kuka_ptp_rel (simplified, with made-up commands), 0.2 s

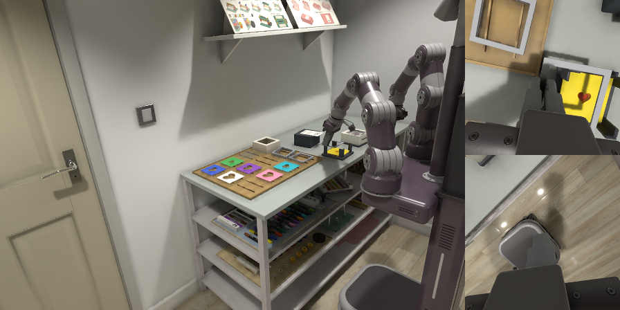R joints 43 -9 21 124 3 38 -16, 270 -373 914, 9 -5 -99, -48 -88 -1, 0. L joints -41 24 22 78 -21 43 58, 470 -102 895, 34 3 -94, 5 -100 -1, 9. Torso joints 579. Base. Camera -347 1185 1445, 72 -58 -37, -65 -75 -8

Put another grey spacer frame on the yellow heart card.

R: PTP_REL {A1 -0.04, A2 -0.07, A3 -0.01, A4 0.06, A5 -0.02, A6 0.00, A7 0.06}
L: PTP_REL {A1 -1.40, A2 0.37, A3 -0.29, A4 -0.56, A5 0.51, A6 0.96, A7 1.17}
L: GRIP(7.8)
